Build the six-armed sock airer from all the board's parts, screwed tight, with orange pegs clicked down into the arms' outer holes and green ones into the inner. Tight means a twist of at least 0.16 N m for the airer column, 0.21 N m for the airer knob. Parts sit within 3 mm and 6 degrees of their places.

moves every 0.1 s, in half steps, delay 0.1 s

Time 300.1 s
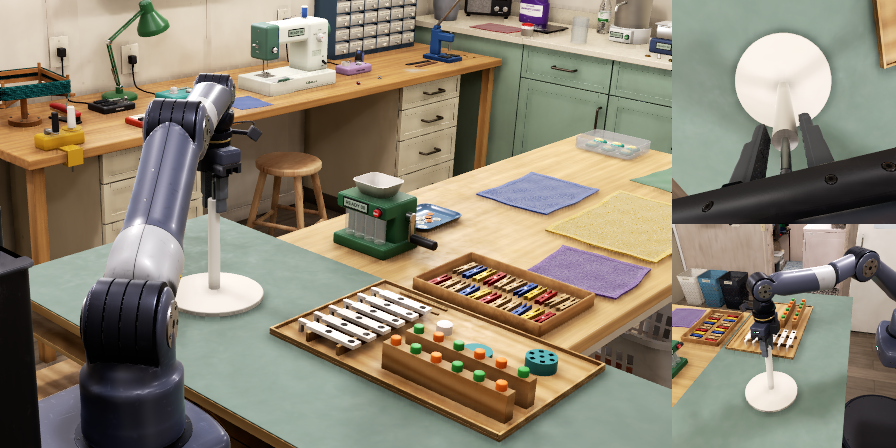C521 R447674723501600499578499437033e443612639

R501498497501384502500
R500498496501382502500
R500498496501382502500
R501498497500384500500
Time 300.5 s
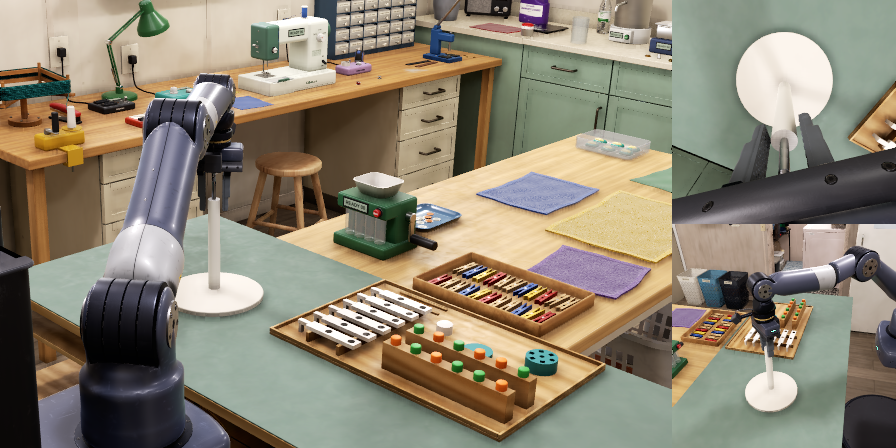C521 R447674723500600499598500520033e443612639

R501498497500382500500
R499498498501384502500
R500498496501384502500
R500498496501384502500
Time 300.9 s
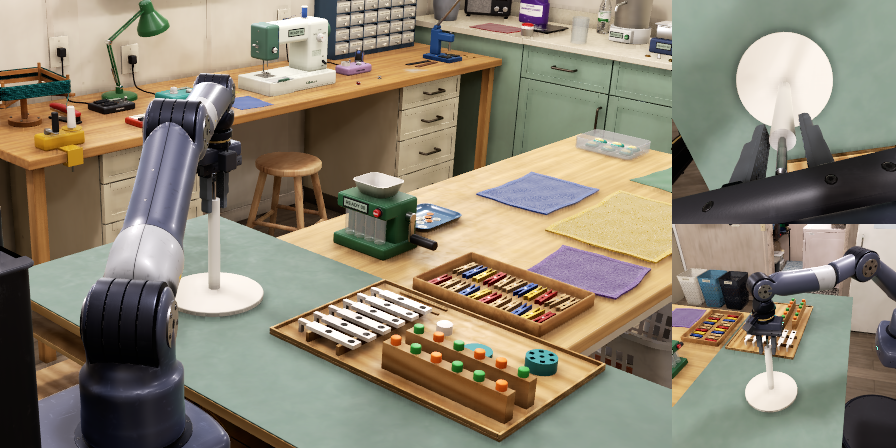C521 R447674723500600499548501588033e443612639

R501496497501380502500
R501498497501382502500
R501498497501382502500
R499498498503384501500
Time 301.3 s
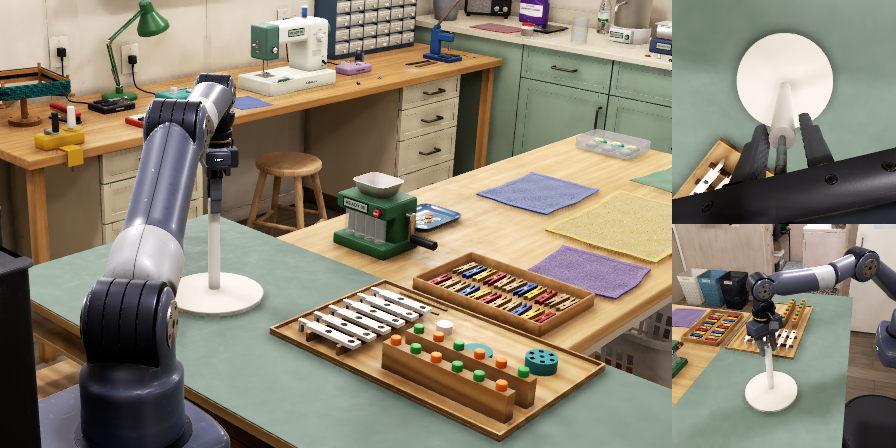C521 R448674723500600499463501593033e444612639

R499498498503392501500
R500496496500412500500
R500498496500440500467
R501498497500474500500
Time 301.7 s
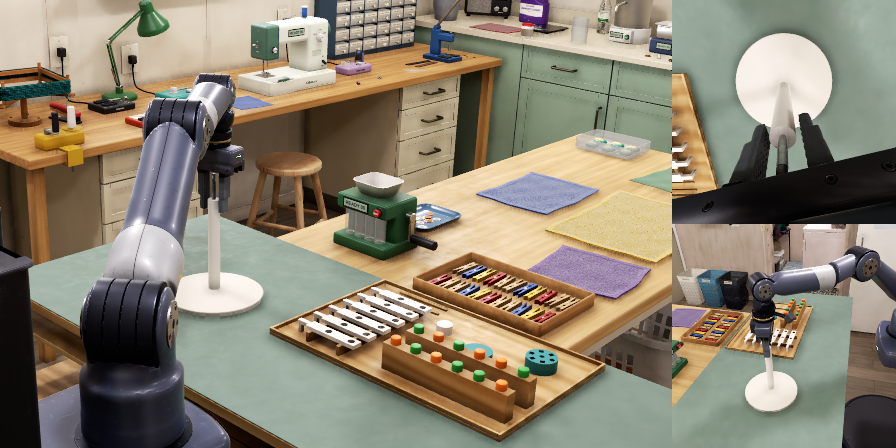C521 R448674723500600499408501540033e443612639

hold
hold
hold
hold
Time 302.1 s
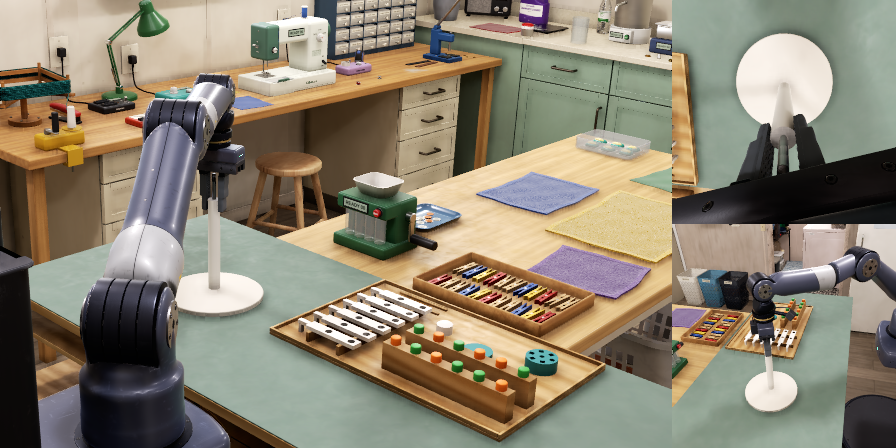C521 R448674723500600499404501529023e443612639

R501498497500530500500
R501498497500562500500
R499498498500590500500
R499498498499606498500
